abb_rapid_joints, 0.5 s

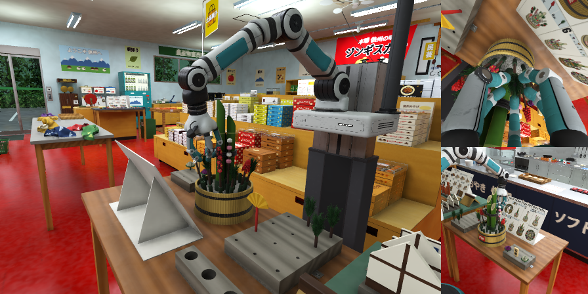R joints 6 50 74 -6 69 98, 653 -84 986, -23 -8 -97, -17 -98 12, 34, tips 0 -24 146, 24 -7 146, 15 20 146, -15 20 146, -24 -7 146. Torso joints 761. Base. Camera 1084 580 1190, -58 -78 -22, -80 59 2
MoveAbsJ [5.8,50.0,74.0,-6.0,68.9,97.8], vmax, fine, tool0;
g_MoveTo 33.7;
Set_thumb [0.0,-24.2,145.8];
Set_index [23.5,-7.4,145.6];
Set_middle [14.7,20.4,146.1];
Set_ring [-14.9,20.3,146.4];
Set_little [-23.5,-7.1,146.1];
Set_torso [760.8];
Set_base [0.0,0.0,0.0];

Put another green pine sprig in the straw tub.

MoveAbsJ [5.9,50.6,74.9,-6.1,67.5,97.9], vmax, fine, tool0;
g_MoveTo 18.9;
Set_thumb [-1.0,0.7,131.8];
Set_index [-8.4,0.9,123.6];
Set_middle [-6.3,-8.4,122.3];
Set_ring [6.8,-9.8,121.5];
Set_little [10.5,5.4,121.2];
Set_base [0.0,-0.2,0.0];
